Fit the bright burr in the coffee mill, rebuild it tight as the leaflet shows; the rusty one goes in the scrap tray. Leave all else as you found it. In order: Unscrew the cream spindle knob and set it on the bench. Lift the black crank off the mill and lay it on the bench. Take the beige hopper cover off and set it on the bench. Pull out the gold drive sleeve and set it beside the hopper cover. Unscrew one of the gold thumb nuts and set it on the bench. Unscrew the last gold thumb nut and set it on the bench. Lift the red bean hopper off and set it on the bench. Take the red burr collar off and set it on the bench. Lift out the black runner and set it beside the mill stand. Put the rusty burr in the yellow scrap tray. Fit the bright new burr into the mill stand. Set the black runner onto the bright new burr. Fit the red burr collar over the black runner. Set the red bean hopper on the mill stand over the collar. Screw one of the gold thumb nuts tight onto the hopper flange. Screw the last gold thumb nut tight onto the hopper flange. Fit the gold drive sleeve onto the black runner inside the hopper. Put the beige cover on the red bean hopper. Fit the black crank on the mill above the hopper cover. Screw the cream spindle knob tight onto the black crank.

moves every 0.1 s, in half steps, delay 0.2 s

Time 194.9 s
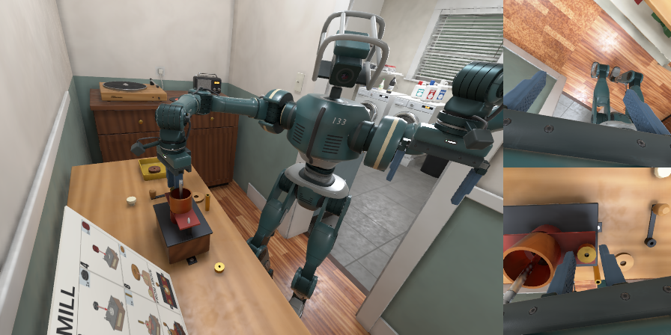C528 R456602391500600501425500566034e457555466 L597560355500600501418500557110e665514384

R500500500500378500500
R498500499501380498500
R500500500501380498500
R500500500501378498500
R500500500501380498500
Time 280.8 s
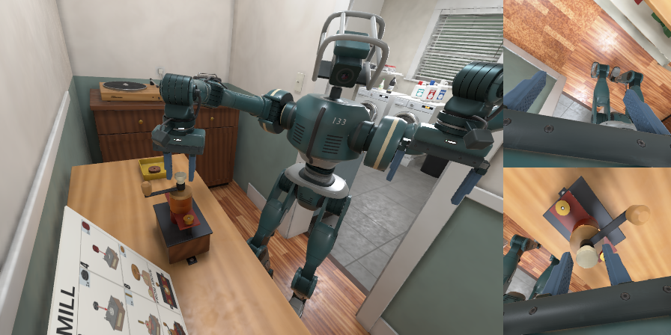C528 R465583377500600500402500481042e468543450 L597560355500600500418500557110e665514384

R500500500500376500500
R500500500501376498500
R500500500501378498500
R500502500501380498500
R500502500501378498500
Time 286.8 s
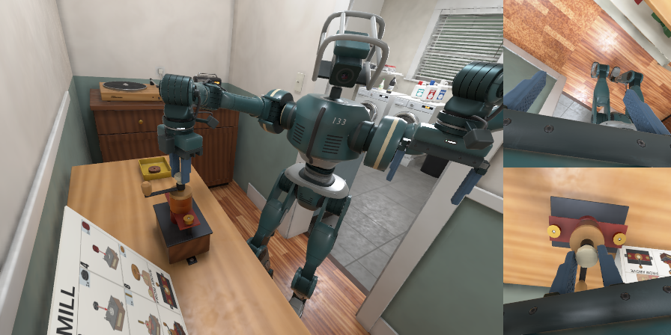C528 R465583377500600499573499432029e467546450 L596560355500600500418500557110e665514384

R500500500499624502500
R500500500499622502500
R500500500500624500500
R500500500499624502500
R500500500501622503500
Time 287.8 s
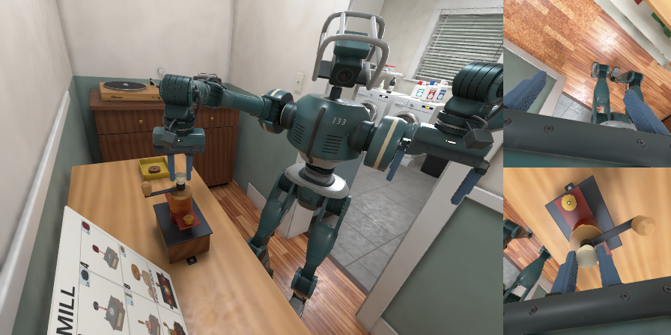C528 R465583377500600500402500482027e467544451 L596560355500600500418500557110e665514384

R498500499501624503500e503488499
R498500499499622504500
R498500499501622506500
R498500499502622504500
R498500499502622504500
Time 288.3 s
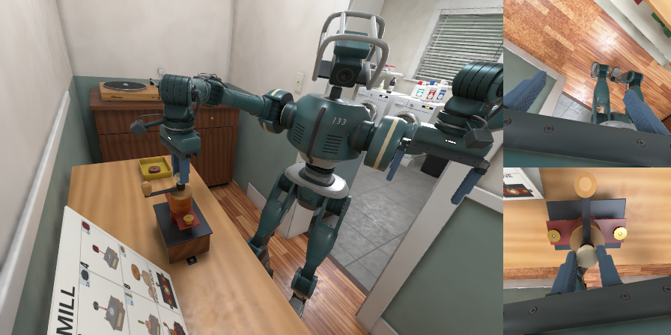C528 R465583377501600500441501580027e467542451 L597560355500600500418500557110e665514384

R498500499503622502500
R498500499503622502500
R498500499503614502500
R497500501502574501500
hold
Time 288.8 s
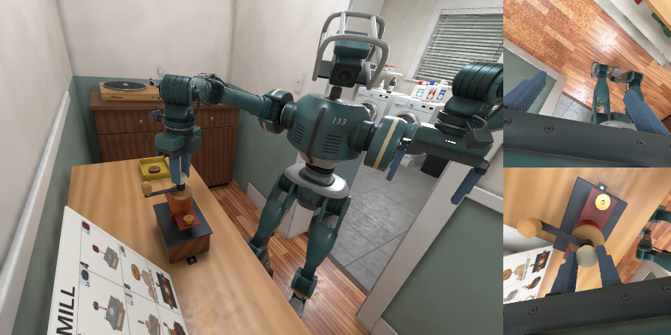C528 R465583377501600499545500590027e467541451 L597560355500600500418500557110e665514384

R497500501503504499500
hold
hold
R500500500500500500500
hold
hold
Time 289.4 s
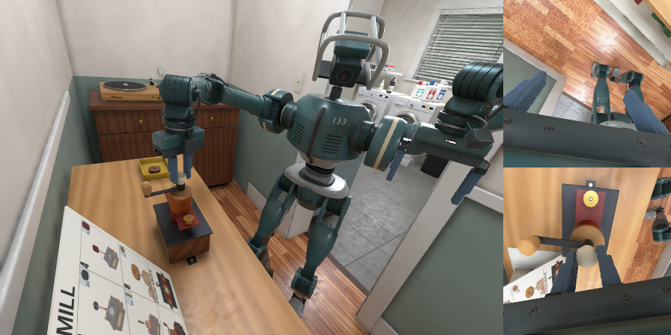C528 R465583377500600499564500577027e468541451 L597560355500600500418499557110e665514384

hold
R500500500503450499515
R497500501503402499500
R500500500501378498500
R500500500501376498500
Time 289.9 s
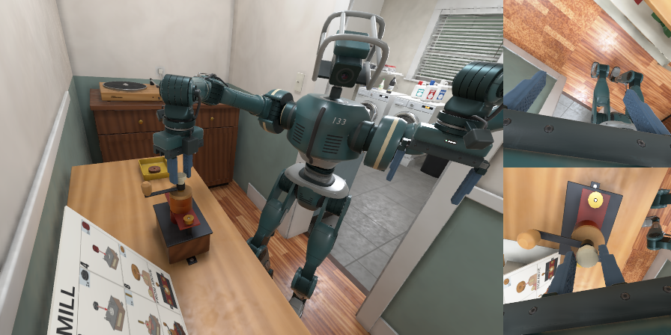C528 R465583377500600500544500590037e468541451 L596560355500600500418500557110e665514384

R500500500501378498500
R500500500501378498500
R499500502501380498500
R499500502498378499500
R500502500498376499500
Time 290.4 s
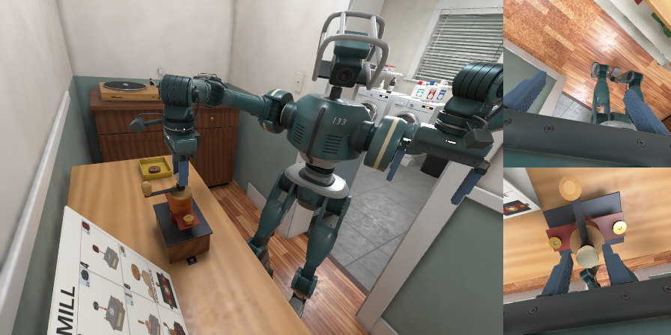C528 R465583377500600501440499580042e468543450 L596560355500600501418500557110e665514384

R500500500501378498500
R501500498501378498500
R501500498501376498500
R500500500500378500500
R500500500498378499500
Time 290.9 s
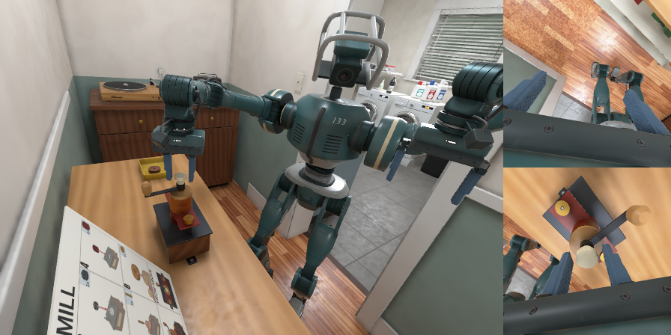C528 R465583377500600500402500481042e467544450 L597560355500600501418499557110e665514384

R500500500499378497500
R500500500501378498500
R500500500501378498500
R500500500501378498500
R500500500500378500500
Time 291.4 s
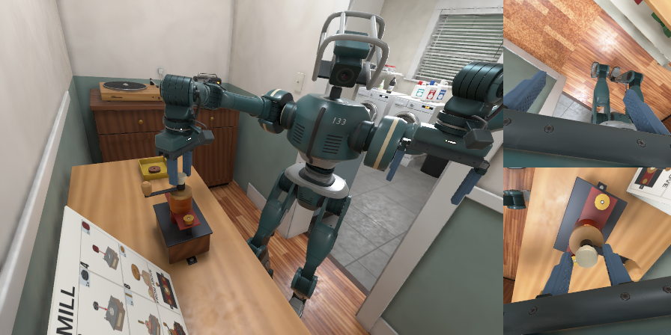C528 R465583377500600499474499404042e467545451 L596560355500600501418500557110e665514384

R500500500500378500500
R500500500501378498500
R500500500501394498475
R500500500500476500500
R500500500499566502500e499492504
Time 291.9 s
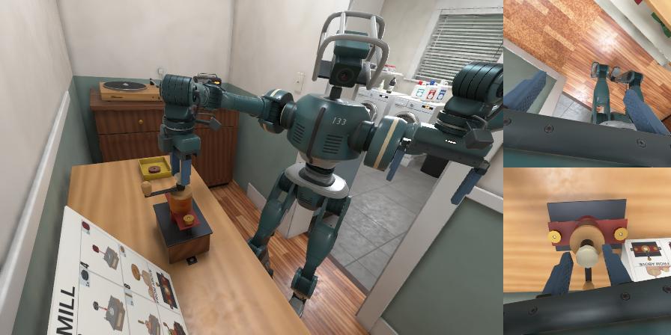C528 R465583377500600499574499433042e467546450 L596560355500600500418500557110e665514384

R500500500499614502500
R500500500500622500500
R500500500500620500500
R500500500499622502500
R500500500499622502500
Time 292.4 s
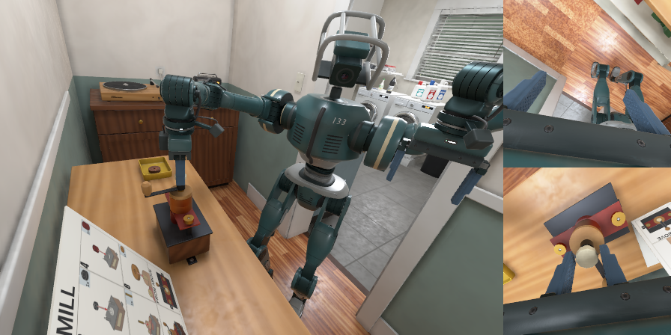C528 R465584377500600499516500401031e467545451 L597560355500600501418500557110e665514384

R500500500499622502500
R500500500501622503500
R500500500499624502500
R498500499499622502500
R498500499501622503500
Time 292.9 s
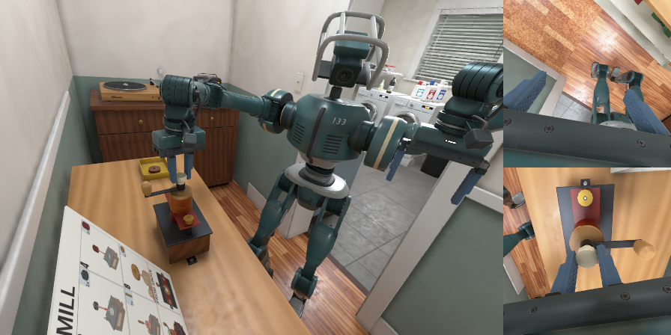C528 R465584377500600500419500442028e467545450 L596560355500600500418500557110e665514384

R498500499501622503500e503488502
R498500499501624503500
R498500499499622504500
R498500499501622506500
R498500499502622504500
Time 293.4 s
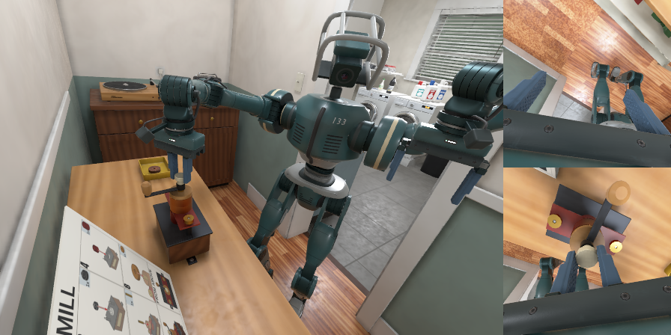C528 R465584377501600500412501547028e467543451 L597560355500600500418500557110e665514384

R498500499502622504500
R498500499502624504500
R498500499502624504500
R498500499503624502500
R498500499503614502500
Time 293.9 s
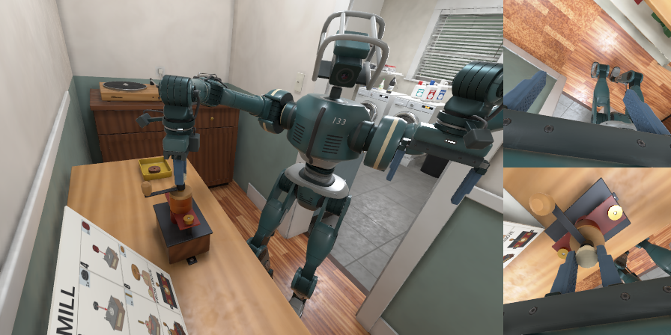C528 R465584377501600499503501600028e467542451 L596560355500600500418500557110e665514384

R498500499502574501500
R500498500503528499500
hold
hold
R498498499501528498500
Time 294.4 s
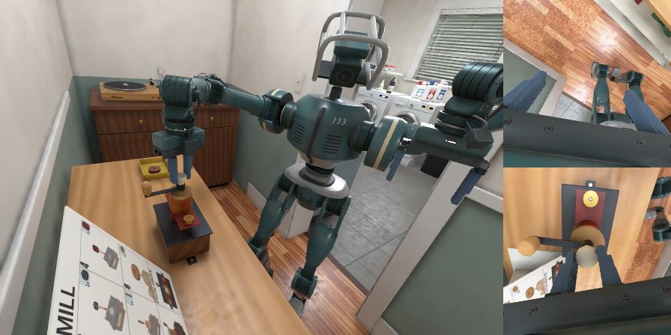C528 R465584377500600499564500577028e467541451 L596560355500600500418500557110e665514384

R498498499500556500500
R498498499500570500500
R498498499500566500500
R498498499500544500500
hold
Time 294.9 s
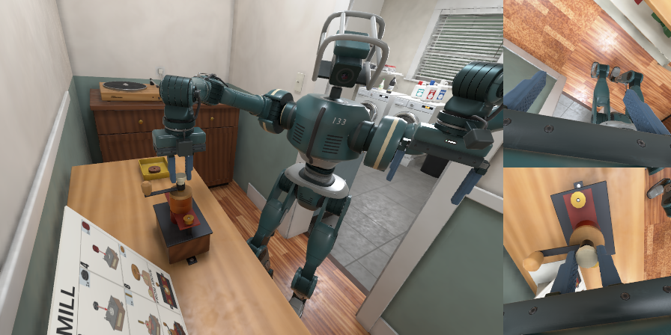C528 R465584377500600499588500548028e468541452 L597560355500600500418500557110e665514384

hold
hold
R498498499500520500500
R498498499500536500500
R497498501500532500500
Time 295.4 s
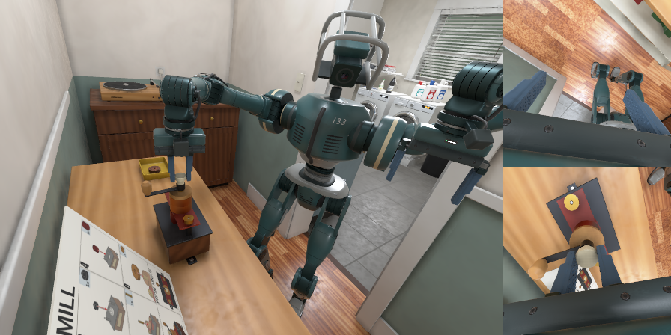C528 R465584377500600499594500535028e468541452 L597560355500600500418500557110e665514384

R499498502
hold
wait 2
R499498502500504500515
hold
hold
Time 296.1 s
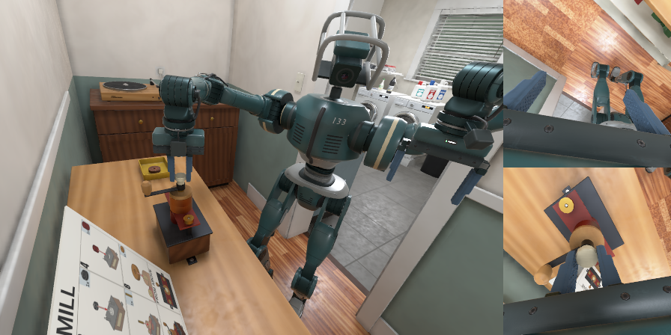C528 R465584377501600499598500521027e468541452 L596560355500600501418500557110e665514384

R501502498
R501498498
R501484498
R501464503
R508446517500492500500
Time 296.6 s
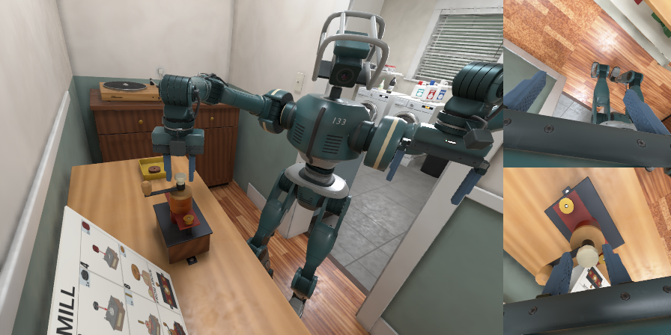C528 R465583377501600499598499519042e468540452 L596560355500600501418500557110e665514384

R516436534500480500500e494462530
R525450563500464500500e479458560
R535474588501450498517e467468586
R540490606501440498500e465474599
R542492607501440498500e470484595
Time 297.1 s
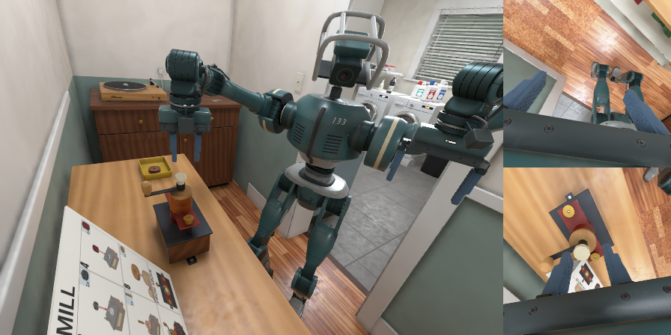C528 R468571384500600499595500533042e466533458 L597560355500600501418499557110e665514384

R535492584501452498500
R522496553501470498500
R509500526501484498500
hold
R502500501
